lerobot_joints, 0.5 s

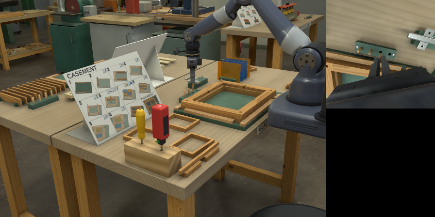R joints 0 53 67 0 60 151, 610 3 93, 0 0 -100, 49 -87 0, 8. Torso joints 571. Base. Camera -321 1456 642, 57 -73 -38, -80 -60 -4
{"j1.pos": -0.4, "j2.pos": 52.8, "j3.pos": 67.0, "j4.pos": -0.1, "j5.pos": 60.0, "j6.pos": 151.1, "grip.pos": 8, "t1.pos": 570.6, "forward.pos": 0.0, "left.pos": 0.0, "turn_left.pos": 0.0}

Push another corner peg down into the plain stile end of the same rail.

{"j1.pos": -6.1, "j2.pos": 46.4, "j3.pos": 70.9, "j4.pos": 0.3, "j5.pos": 62.7, "j6.pos": 147.1, "grip.pos": 0, "t1.pos": 570.6, "forward.pos": 0.0, "left.pos": 0.1, "turn_left.pos": 0.0}
